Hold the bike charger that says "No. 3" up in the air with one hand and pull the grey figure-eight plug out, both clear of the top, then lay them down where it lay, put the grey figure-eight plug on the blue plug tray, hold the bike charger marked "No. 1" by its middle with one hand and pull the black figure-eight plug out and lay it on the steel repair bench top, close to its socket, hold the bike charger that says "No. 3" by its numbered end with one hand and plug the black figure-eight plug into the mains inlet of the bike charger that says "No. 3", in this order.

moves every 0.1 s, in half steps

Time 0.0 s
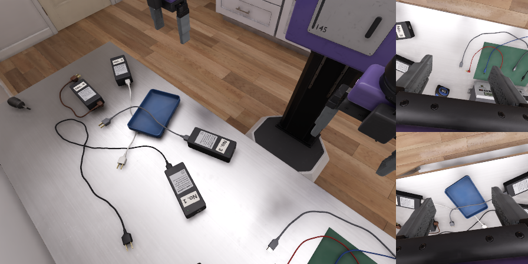C557 R482588389500600500572500431094e504557466 L561581292500600500572500431094e638522326

hold
R500504500 L500506500
R500518500e500518500 L500518500e500518500
R500538500e500536500 L500538500e500536500
R500556500e500554500 L500556500e500552500
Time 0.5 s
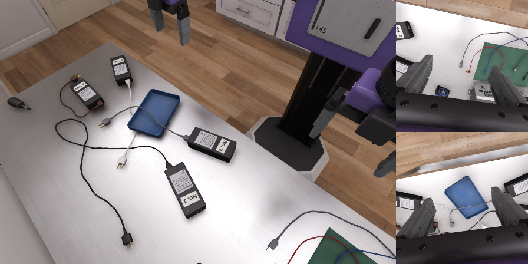C557 R483591389500600500572500431094e504559467 L561583292500600500572500431094e638524326

R500564500e499560502 L500564500e500556500
R500564500e499560502 L500564500e500556500
R500560500e500558500 L500558500e500556500
R500550500e500554500 L502550499e500556500
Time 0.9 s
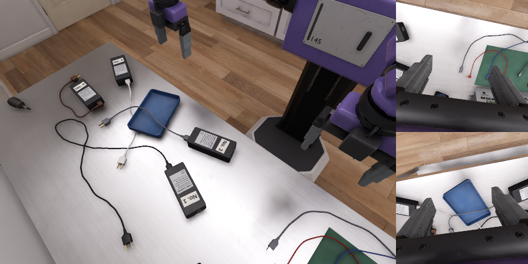C557 R482601389500600500572500431094e504569467 L561594292500600500572500431094e638534326

R500538500e501546498 L502538499e501552502
hold
hold
hold
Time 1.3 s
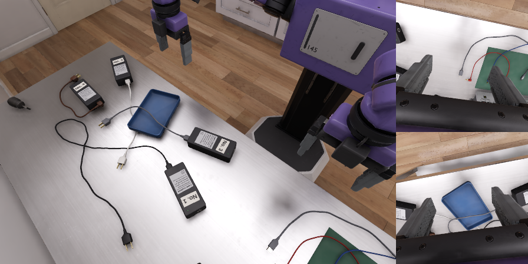C557 R482606389500600500572500431094e504575466 L561598292500600500572500431094e638540327

hold
hold
hold
R500502494500494500500 L493504504501504502500
R502504487500486500494 L486508510499510504500
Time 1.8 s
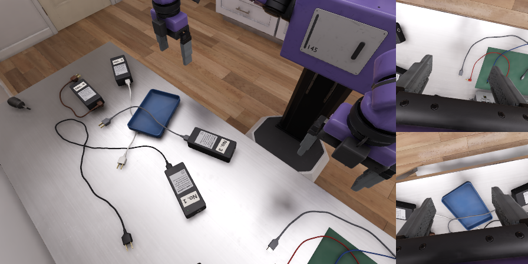C557 R482606389500600500572500431094e504575466 L561598292500600500572500431094e638540327

R503506474498472501500 L473516521498518507500
R501510462498460501494 L460522528498526509500
R502514449496446499500 L446530537498536513500
R501516441496436499493 L436536544498542515500
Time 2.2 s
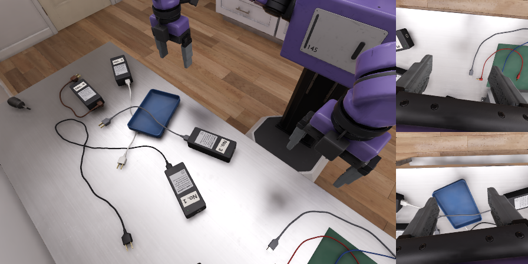C557 R482607384500600499585499447082e503574462 L556602296495600499562502422094e636541326

R504518436496430499500 L431540548497546518500
R504518434496428499494 L427542551497548518497
R503518432496426499500 L428540553497550520500
R503518432496426499493 L428540553497550520500e478524482
